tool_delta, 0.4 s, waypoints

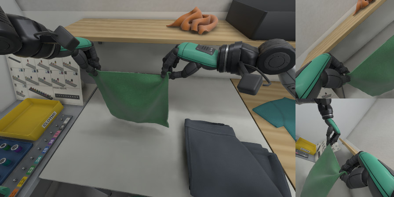R 55 206 302, -49 82 30, -70 -57 43, 0, tips 16 44 123, 23 54 126, 5 53 125, -12 48 122, -28 50 109. L -173 206 332, 7 97 23, -26 24 -94, 0, tips 16 -41 125, 22 -55 127, 2 -50 125, -12 -47 122, -28 -49 109. Base. Head 8 38. Camera 1295, -1 71 70, 100 2 0

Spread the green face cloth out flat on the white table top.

R500500500t504532481i496477489m500490495r500501500 L500500500t504459476i497527487m503510494r500500500l500500500 B500500500
